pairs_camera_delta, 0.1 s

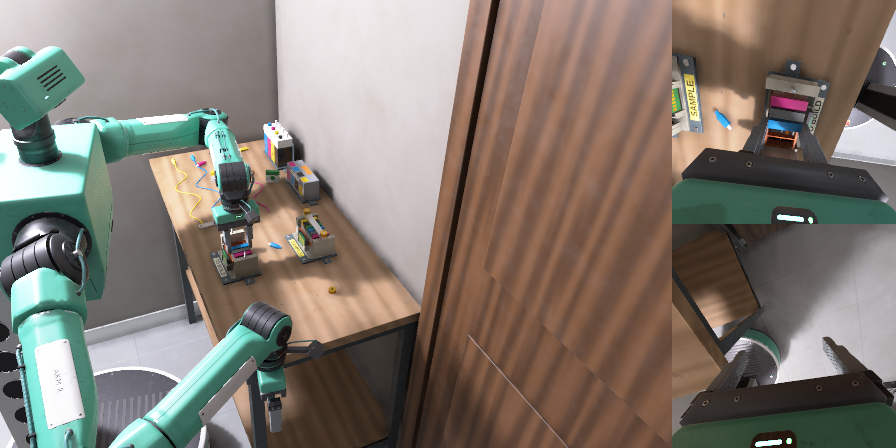R -131 353 1115, -3 82 57, 26 56 -79, 110. L -257 56 1480, -2 82 57, -91 22 -35, 45. Base. Camera 961, 3 -82 -57

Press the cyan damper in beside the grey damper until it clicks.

R: position x=+0 y=+0 z=+0 rotation rx=+0.0 ry=+0.0 rz=+0.0 | L: position x=+0 y=+7 z=+5 rotation rx=+0.0 ry=+0.0 rz=+0.1 grip=-10 | base forward=+0 left=+0 turn_left=+0.0
